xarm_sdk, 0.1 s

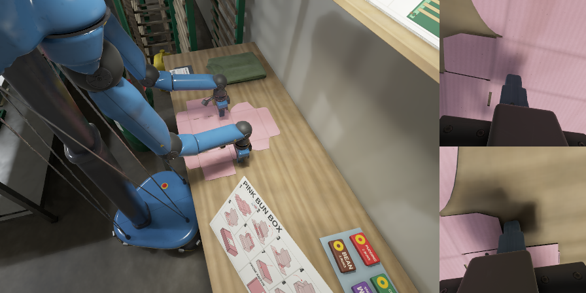R 480 -192 12, 0 0 -100, -17 -99 0, 0. L 516 102 37, 6 2 -100, -14 -99 -2, 0. Base. Camera 148 -725 970, 23 54 -81, 91 -41 -1
right.set_servo_cartesian([480.4, -192.3, 12.0, 179.9, 0.0, -9.6])
right.set_gripper_position(0)
left.set_servo_cartesian([516.5, 101.8, 37.4, -178.6, -3.1, -8.0])
left.set_gripper_position(0)
base.move(0.0, 0.0, 0.0)

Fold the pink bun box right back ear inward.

right.set_servo_cartesian([479.8, -191.0, 7.8, 180.0, 0.0, -9.7])
right.set_gripper_position(1)
left.set_servo_cartesian([530.6, 109.0, 20.1, -180.1, -0.1, -9.4])
base.move(-0.1, 0.1, 0.0)
